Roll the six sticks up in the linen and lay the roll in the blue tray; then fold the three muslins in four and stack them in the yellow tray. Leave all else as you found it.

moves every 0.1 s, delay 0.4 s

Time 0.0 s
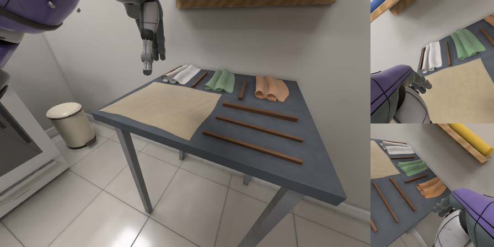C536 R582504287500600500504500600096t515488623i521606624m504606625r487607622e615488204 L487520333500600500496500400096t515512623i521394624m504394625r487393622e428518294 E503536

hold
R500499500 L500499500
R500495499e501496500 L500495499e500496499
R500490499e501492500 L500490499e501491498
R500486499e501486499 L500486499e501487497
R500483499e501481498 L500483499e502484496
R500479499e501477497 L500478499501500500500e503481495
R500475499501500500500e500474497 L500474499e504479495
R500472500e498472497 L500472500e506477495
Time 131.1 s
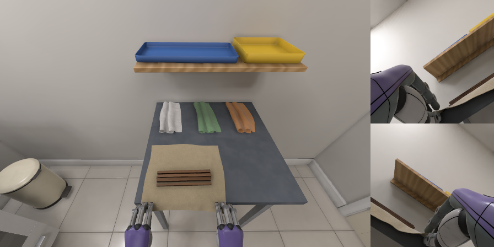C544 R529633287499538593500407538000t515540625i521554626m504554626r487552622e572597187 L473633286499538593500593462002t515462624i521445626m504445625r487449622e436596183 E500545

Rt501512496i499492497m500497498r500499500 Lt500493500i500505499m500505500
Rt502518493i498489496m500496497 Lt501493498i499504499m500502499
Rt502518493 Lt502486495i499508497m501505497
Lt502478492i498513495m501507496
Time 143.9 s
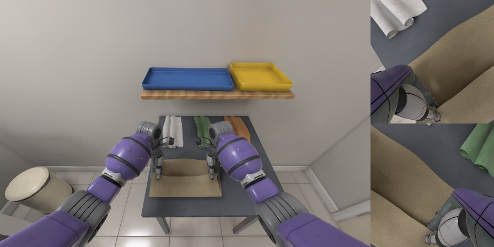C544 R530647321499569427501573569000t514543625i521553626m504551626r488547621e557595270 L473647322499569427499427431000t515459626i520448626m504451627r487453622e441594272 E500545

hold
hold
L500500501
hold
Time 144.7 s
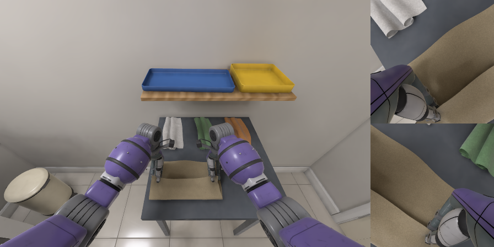C545 R528648319501568427499573568000t514543625i521553626m504551626r488547621e556597269 L471648319500568427500427432000t515459626i520448626m504451627r487453622e439596270 E500545

R501503496502500500500e510501496 L500503496502500500500e491500497
R501503495502501500500e510502494 L500503495502500500500e491501495
R500504494502501500500 L501504494502500500500e494503494
R500504495502500500500 L501504494502500500500
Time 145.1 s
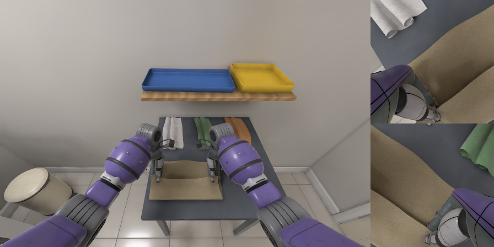C545 R528648319501569427499573569000t514543625i521553626m504551626r488547621e556597269 L471649319500568427500427432000t515459626i520448626m504451627r487453622e439596270 E500545

R501504495502500500500 L500504495
R501503497 L500502497501500500500
hold
hold
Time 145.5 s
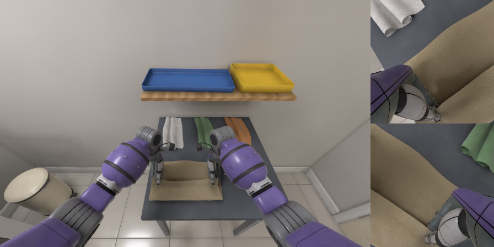C545 R528650317500571429500571571000t514543625i521553626m504551626r488547621e559598267 L471650317500571429500429429000t515459626i520448626m504451627r487453622e436596268 E500545

hold
hold
R500500499
R500499499 L500500499
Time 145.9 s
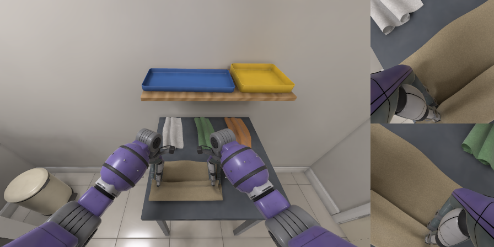C545 R528651316500572430500570572000t514543625i521553626m504551626r488547621e560599265 L471651316500572430500430428000t515459626i520448626m504451627r487453622e435597266 E500545

R500499499t502514495i500489496m501496498r500501500 L500499499t502482494i500512496m501506497
R500499499t501506497i500496498m501500498r499505500 L500499498t501491496i501505498m500500498r500496500
R500499498t501498499i500500499m500503499r500508500 L500499498t500497498i501502499m500498498r500495500
R500498498t500492500i499506499m500507500r500511501 L500499498t500505498i500493500m500491499r500491500
R500498498t501494501i499503499m500504501r500506500 L500498499t500499498i500493501m500495500r500495500
Rt501491500i500507499m500506500r500507500 L500498499t500505498i500490498m500491500r500492500
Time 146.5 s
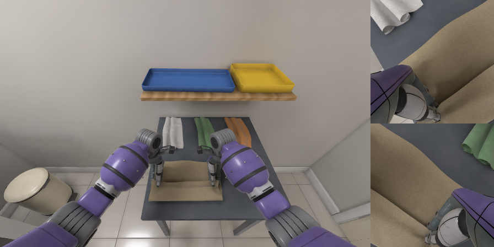C545 R528651316500572430500570572000t515543625i522553626m504551626r488547621e560599264 L471650316500572430500430428000t515459626i521448626m504451627r487453622e435597266 E500545

R500499500501500500500t500495500i500504500r500504500 L500498500501500500500t500502500i500497499m500498500r500497500
R500498501t500495500i500505500m500505500r500505500 L500498501502500500500t500507500i500494499m500494500r500493500
R500497504503500500500t500497500m500504500r500503500 L500498505503500500500
R500497509506500500500t500496500i500505500m500505500r500505500 L500497509505500500500t500507500i500494500m500494500r500494500
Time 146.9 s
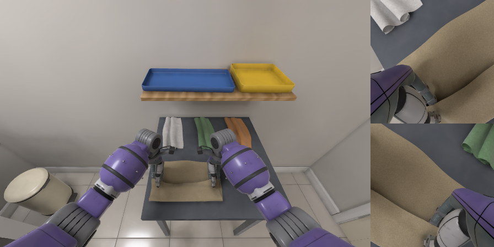C545 R528650315500572430500570572004t515537624i521557625m504557625r487557622e561599264 L471650315500572430500430428002t515462624i521445626m504444625r487445622e435598266 E500545

R500497513508500500500t500496500i500505500m500504500r500504500 L499497512507500500500m500496500r500496500
R500497514508500500500t500495500i500505500m500505500r500505500 L500497514509500500500t500506500i500495500m500495500r500495500
R500495511509500500500t500495500i500504500m500504500r500504500 L500495511510500500500t500505500i500495500m500495500r500495500
R500493507511500500500t500495500i500505500m500505500r500505500 L500493507511500500500t500505500i500495500m500495500r500495500
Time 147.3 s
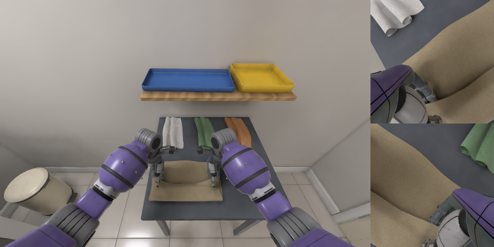C545 R528649316500574433500567574017t515531624i521562625m504563625r487563622e561599263 L471649316500574433500433426016t515468624i521437625m504438625r487437622e434598265 E500545

R500491502513500500500t500496500r500504500 L500491501513499500500t500505500i500496500m500495500r500496500
R500489497515500500500t500495500i500505500m500505500r500505500 L500489497514500500500t500505500i500495500m500495500r500495500
R500488495515500500500t500495500m500504500r500504500 L500488495515500500500t500505500i500495500m500495500r500495500
R500488494515500500500t500494500i500506500m500506500r500505500 L500488495515500500500t500506500i500495500m500495500r500494500
